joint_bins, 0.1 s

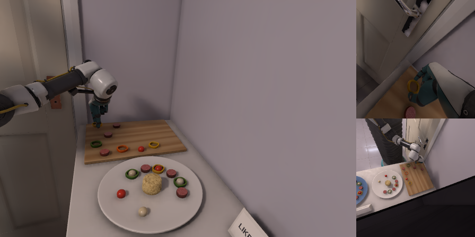R joints 37 -9 70 27 -91 -63, 563 -60 58, 0 0 -100, 32 95 0, 22, tips 15 21 124, 15 73 125, 7 44 67, -10 40 60, -21 39 55. Torso joints 438. Base. Camera 157 -765 432, 75 53 -39, 61 -79 11

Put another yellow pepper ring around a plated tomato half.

119 136 146 133 125 141 20 129 129 128 128 128 128 128 128 128 128 128 128 128 128 128 128 128 128 128
